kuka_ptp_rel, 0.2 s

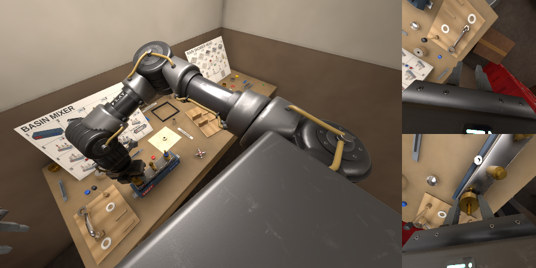R joints 96 -6 -110 100 -69 2 50, 420 27 97, 0 0 -100, -56 -83 0, 40. L joints 125 45 -121 134 -70 13 -150, 401 300 233, 1 0 -100, -57 82 0, 31. Torso joints 754. Base. Camera 107 -48 642, 47 -40 -79, -65 -76 0

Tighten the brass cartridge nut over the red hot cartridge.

R: PTP_REL {A1 -0.13, A2 0.11, A3 0.36, A4 -0.01, A5 -0.37, A6 -0.06, A7 23.26}
R: GRIP(30.1)
L: PTP_REL {A1 0.13, A2 -0.01, A3 0.03, A4 -0.04, A5 -0.04, A6 0.17, A7 -0.03}
SET_torso({t1 -0.9})
